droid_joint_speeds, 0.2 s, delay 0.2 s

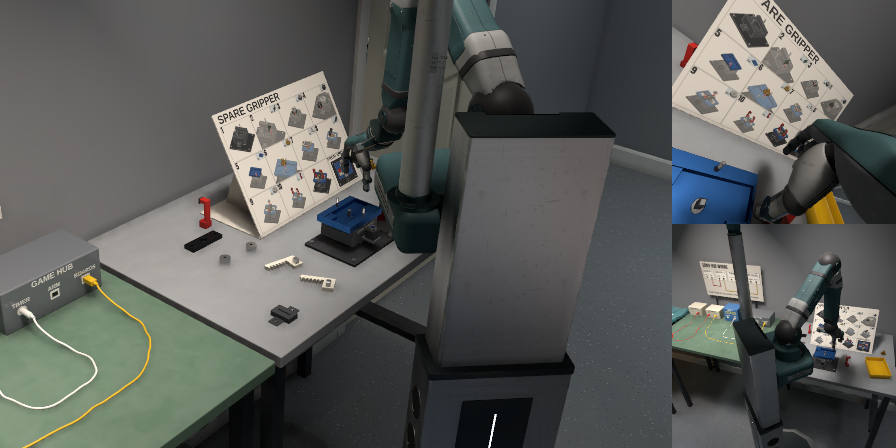R joints -20 43 132 -36 -3, 480 167 131, 8 -1 -100, 92 39 7, 50, tips 15 2 125, 15 90 125, 6 43 75. Torso joints 828. Base. Camera -1306 515 1017, 86 -15 -49, -14 -99 6

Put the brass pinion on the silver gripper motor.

[0.24, 0.15, -0.40, 0.16, 0.51, 0.67, 0.000, 0.031, 0.000, -0.001, -0.039, 0.000, 0.003, 0.000, 0.005, 0.000, 0.000, 0.000, 0.00]
